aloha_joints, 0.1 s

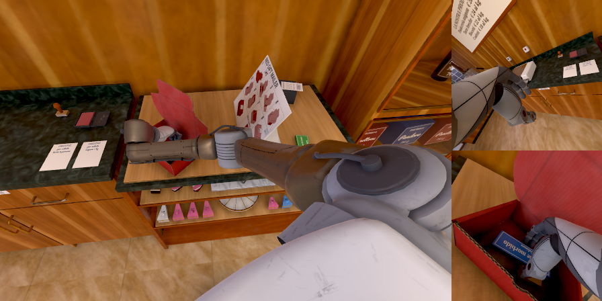R joints 52 18 -62 60 20 -93 115, 745 -195 45, 2 -3 -100, 43 -90 4, 54, tips 13 15 134, 25 85 135, 6 85 135, -12 86 131. L joints 10 74 6 132 51 -78 47, 562 454 401, 21 1 -98, -97 -9 -21, 40, tips 14 -22 134, 25 -79 136, 6 -78 135, -11 -79 132. Torso joints 917. Base. Head -36 50. Camera 118 -43 723, 52 -38 -76, -59 -81 0
[0.176, 1.285, 0.097, 2.305, 0.898, -1.359, 0.824, 0.39, 0.014, -0.022, 0.134, 0.025, -0.079, 0.136, 0.006, -0.078, 0.135, -0.011, -0.079, 0.132, 0.899, 0.323, -1.081, 1.044, 0.343, -1.619, 2.012, 0.52, 0.013, 0.015, 0.134, 0.025, 0.085, 0.135, 0.006, 0.085, 0.135, -0.012, 0.086, 0.131, 0.917, 0.000, 0.000, 0.000, -0.634, 0.866]

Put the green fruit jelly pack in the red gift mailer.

[0.176, 1.285, 0.097, 2.305, 0.898, -1.359, 0.824, 0.39, 0.013, -0.022, 0.134, 0.024, -0.079, 0.135, 0.006, -0.078, 0.135, -0.011, -0.079, 0.132, 0.899, 0.324, -1.080, 1.046, 0.343, -1.621, 2.011, 0.52, 0.013, 0.016, 0.134, 0.025, 0.086, 0.136, 0.007, 0.085, 0.135, -0.012, 0.086, 0.131, 0.917, 0.000, 0.000, 0.000, -0.633, 0.866]
